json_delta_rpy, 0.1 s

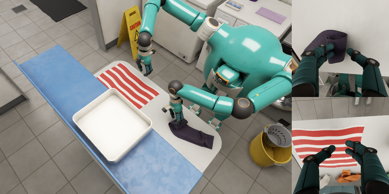R 393 -395 973, 0 0 -100, 1 100 0, 24, tips 0 -21 145, 12 20 147, -12 20 147. L 457 -77 870, 9 27 -96, -31 -91 -29, 32, tips 0 25 145, 12 -24 147, -12 -24 147. Base. Camera 929 112 1809, -41 -37 -83, -69 72 2

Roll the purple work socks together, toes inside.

{"left": {"position": {"x": 0.0, "y": 0.1, "z": -5.6}, "rotation": {"roll": 0.2, "pitch": -0.1, "yaw": 0.0}, "grip": 0.26}}
